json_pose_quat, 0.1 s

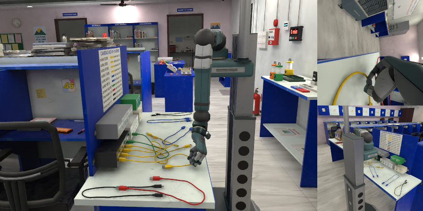R 214 535 17, 54 24 -81, -39 92 1, 0, tips 17 39 107, 19 51 108, 7 44 65. Base. Camera 232 1577 546, 10 -96 -24, -99 -10 -3
{"arm": {"position": [0.214, 0.535, 0.017], "rotation": [0.302, -0.190, 0.932, 0.066], "gripper": 0.000, "thumb": [0.017, 0.039, 0.107], "index": [0.019, 0.051, 0.108], "middle": [0.007, 0.044, 0.065]}, "base": [0.000, 0.000, 0.000]}

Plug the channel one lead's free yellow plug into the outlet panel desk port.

{"arm": {"position": [0.208, 0.536, 0.005], "rotation": [0.300, -0.196, 0.931, 0.068], "thumb": [0.018, 0.043, 0.105], "index": [0.020, 0.047, 0.106], "middle": [0.007, 0.044, 0.066]}}
